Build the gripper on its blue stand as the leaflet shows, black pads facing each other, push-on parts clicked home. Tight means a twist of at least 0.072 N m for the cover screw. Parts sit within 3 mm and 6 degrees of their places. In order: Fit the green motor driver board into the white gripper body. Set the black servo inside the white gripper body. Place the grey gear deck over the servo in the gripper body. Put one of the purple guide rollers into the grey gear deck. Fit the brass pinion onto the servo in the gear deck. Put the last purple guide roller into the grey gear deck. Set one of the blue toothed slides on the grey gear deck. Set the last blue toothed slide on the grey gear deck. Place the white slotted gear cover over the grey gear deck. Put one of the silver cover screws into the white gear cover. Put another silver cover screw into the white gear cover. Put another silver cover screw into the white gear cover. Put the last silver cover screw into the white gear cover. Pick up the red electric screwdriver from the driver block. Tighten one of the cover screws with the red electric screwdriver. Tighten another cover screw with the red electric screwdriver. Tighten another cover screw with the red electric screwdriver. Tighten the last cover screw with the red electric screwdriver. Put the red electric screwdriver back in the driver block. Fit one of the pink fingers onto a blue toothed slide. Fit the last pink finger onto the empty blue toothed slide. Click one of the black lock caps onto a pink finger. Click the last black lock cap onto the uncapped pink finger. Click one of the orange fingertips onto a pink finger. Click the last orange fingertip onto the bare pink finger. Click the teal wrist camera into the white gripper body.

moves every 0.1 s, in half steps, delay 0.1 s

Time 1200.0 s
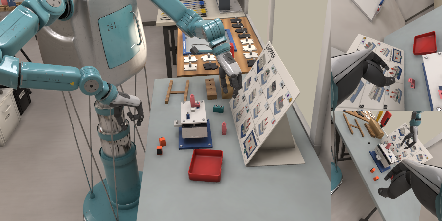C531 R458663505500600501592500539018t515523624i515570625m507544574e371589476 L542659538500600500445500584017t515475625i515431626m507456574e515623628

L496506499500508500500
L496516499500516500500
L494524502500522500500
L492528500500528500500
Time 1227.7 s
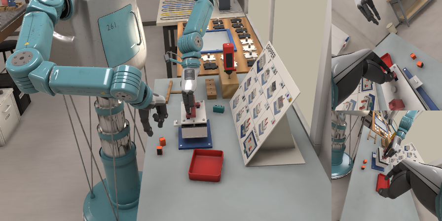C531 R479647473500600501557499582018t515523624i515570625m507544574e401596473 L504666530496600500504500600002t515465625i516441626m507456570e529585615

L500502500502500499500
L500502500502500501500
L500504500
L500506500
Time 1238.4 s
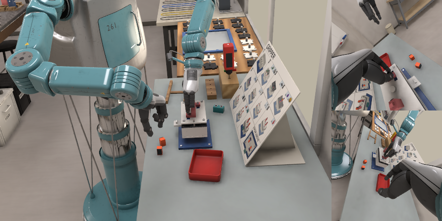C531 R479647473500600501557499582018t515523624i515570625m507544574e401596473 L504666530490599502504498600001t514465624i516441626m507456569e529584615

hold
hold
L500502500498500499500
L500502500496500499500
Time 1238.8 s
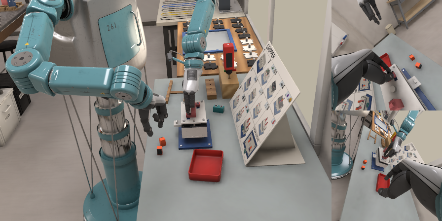C531 R479647473500600501557499582018t515523624i515570625m507544574e401596473 L504666530490600502504499600002t515465624i516441626m507456569e529585615

L500504500
L500508500
hold
L500506500
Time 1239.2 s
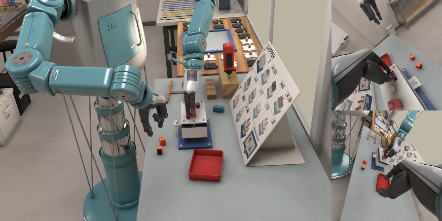C531 R479647473500600501557499582018t515523624i515570625m507544574e401596473 L504667530490600500504501600002t515465624i516441626m507456569e529586616

hold
hold
L500504500500500500500
hold
L498502501
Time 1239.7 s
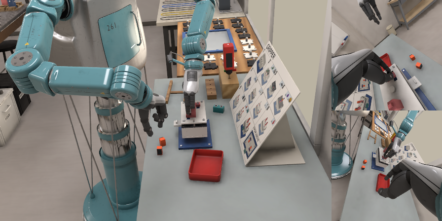C531 R479647473500600501557499582018t515523624i515570625m507544574e401596473 L504668530490600499504501600001t515465624i516441626m507456569e529586616

L498496501
L500490500
L500490500
hold
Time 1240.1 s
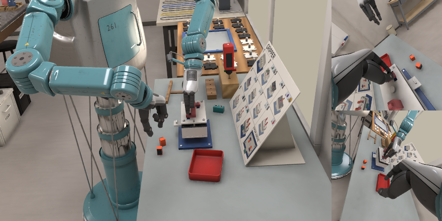C531 R479647473500600501557499582018t515523624i515570625m507544574e401596473 L504666530490600500504501600002t515465624i516441626m507456569e529585616

hold
hold
L502502501498500501500t502496499
L501504502
L501504502499500502500
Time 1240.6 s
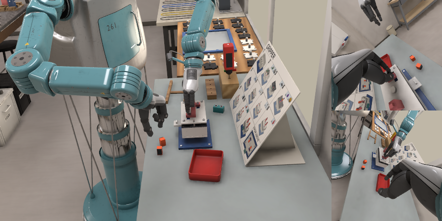C531 R479647473500600501557499582018t515523624i515570625m507544574e401596473 L504666530490600499504501600002t515465624i516441626m507456569e529585616

hold
hold
hold
hold
L501502498499500498500
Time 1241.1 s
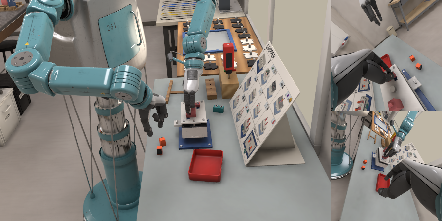C531 R479647473500600501557499582018t515523624i515570625m507544574e401596473 L504667530489599499504502600002t517465624i516441626m507456569e530586617

hold
L500502500
Le499494496
Lt499496499i500505499
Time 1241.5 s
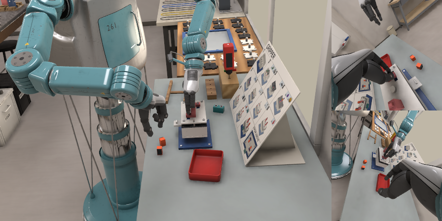C531 R479647473500600501557499582018t515523624i515570625m507544574e401596473 L505667530490599498504502600002t517465624i516441626m507456569e529586616

hold
hold
hold
L498500501
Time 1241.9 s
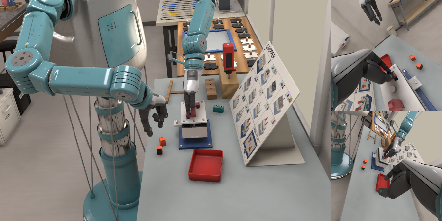C531 R479647473500600501557499582018t515523624i515570625m507544574e401596473 L505667530490599498504502600002t515465624i516441626m507456569e529585616

L498502501
hold
L500504500
L500506500
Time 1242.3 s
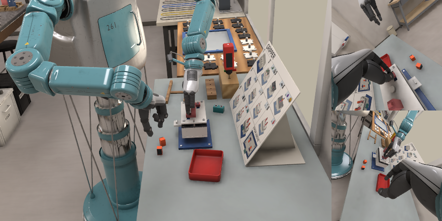C531 R479647473500600501557499582018t515523624i515570625m507544574e401596473 L504667530490599498504502600002t515465624i516442626m507456569e529586616

hold
hold
L500498500
L501490502
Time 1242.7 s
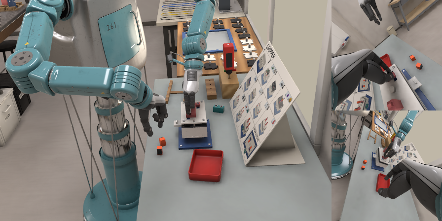C531 R479647473500600501557499582018t515523624i515570625m507544574e401596473 L504667530490599498504502600002t515465624i516442626m507456569e529586616

hold
L500496500
hold
hold
L500478500501500504500
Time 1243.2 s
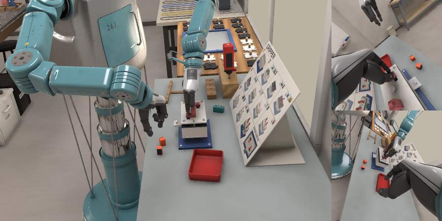C531 R479647473500600501557499582018t515523624i515570625m507544574e401596473 L504666530490599498504502600002t515465625i516442626m507456569e529585616

L499456504500498508500
L496446516500498515500
L490450530503498522500
L482466550502496527500
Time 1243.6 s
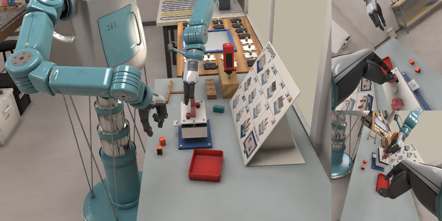C531 R479647473500600501557499582018t515523624i515570625m507544574e401596473 L503656534480598499502501600002t515465625i516442626m507456569e532579621

L471488570501494529500e519502569
L466514581500492534500e517516574
L464532586500490535500e510536581
L461548585500488535500e503550579
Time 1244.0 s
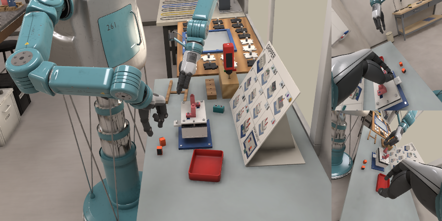C531 R479647473500600501557499582018t515523624i515570625m507544574e401596473 L496657550458591498496501600002t515465625i516442626m507456569e536582637

L462554581498488534500
L461562577497486532500
L464568572495484533500
L464572567495482533500
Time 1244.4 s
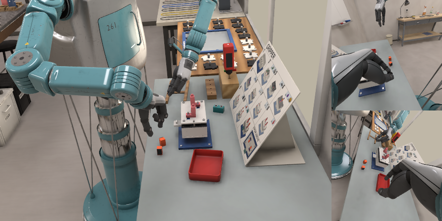C531 R479647473500600501557499582018t515523624i515570625m507544574e401596473 L489668565440580492487500599002t515465625i516442626m507456569e535592650

L468576564494482529500
L469576556493482525500
L473574548493482523500
L480566536494484521500
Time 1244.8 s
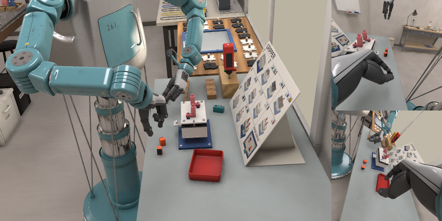C531 R479647473500600501557499582018t515523624i515570625m507544574e401596473 L481685578425563478472500596002t515465625i516442626m507456569e517619673

L485556526495486516500
L490546514495490510500
L495534506
L498518501
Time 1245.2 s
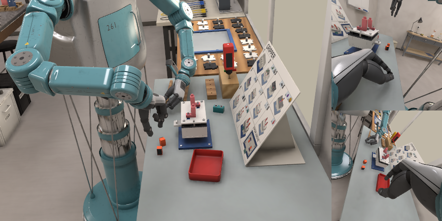C531 R479647473500600501557499582018t515523624i515570625m507544574e401596473 L479694581422556471465500594002t515465625i516442626m507456569e505629677

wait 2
L499500498
hold
L500504500
L500506500
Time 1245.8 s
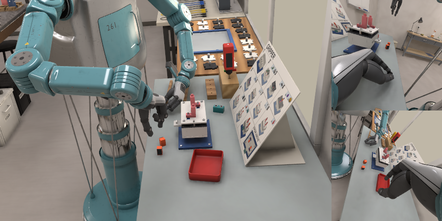C531 R479647473500600501557499582018t515523624i515570625m507544574e401596473 L479695581422556471465500594002t515465625i516442626m507456569e504629676

L500508500
L500510500
L500510500
L500508500
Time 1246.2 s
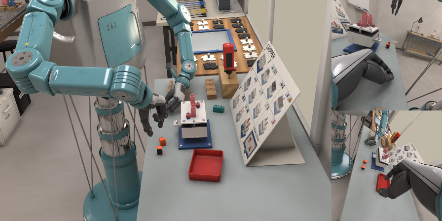C531 R479647473500600501557499582018t515523624i515570625m507544574e401596473 L479697581422556471465500594002t515465625i516442626m507456569e503630675

L500506500
L500504500
hold
hold
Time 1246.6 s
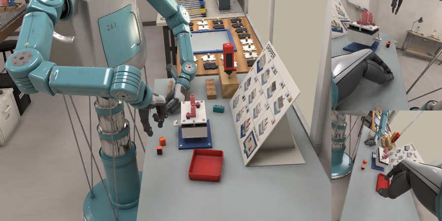C531 R479647473500600501557499582018t515523624i515570625m507544574e401596473 L479698581422556471465500594002t516465625i516442626m507456569e503631675

hold
Lt499497499i501504499
Lt500499500i500501500
Lt500501500i500499500
Lt500502500i500499500
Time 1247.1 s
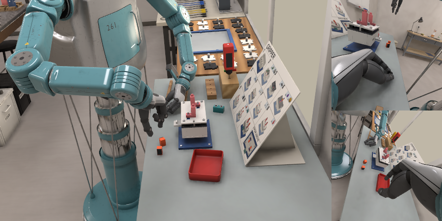C531 R479647473500600501557499582018t515523624i515570625m507544574e401596473 L479698581422556471465500594002t516466625i516441626m507456569e503631675

Lt500502500i500498500
Lt500503500i500497500
Lt499505500i499494500m500500501
Lt499505500i499494500m500500502
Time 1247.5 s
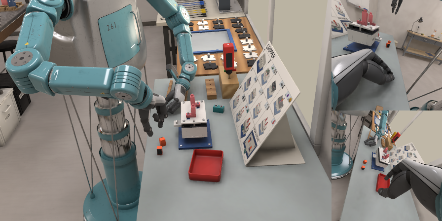C531 R479647473500600501557499582018t515523624i515570625m507544574e401596473 L479698581422556471465500594006t516468625i516439626m507456569e503631675

Lt499505500i499495499m500501503
L500500500t499503500i499496499m500501503
Lt498502499m499500502
Lt499500500i499500500m499500502
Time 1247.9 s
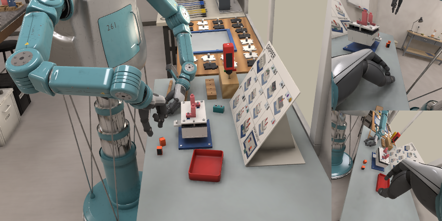C531 R479647473500600501557499582018t515523624i515570625m507544574e401596473 L479698581422556471465500594012t516472624i515434625m507457573e503631675

Lt499496499i500502500m500500501
Lt500495500m500500498
Li501502500
R501502504t500502500i500497500 L500496500m500500497
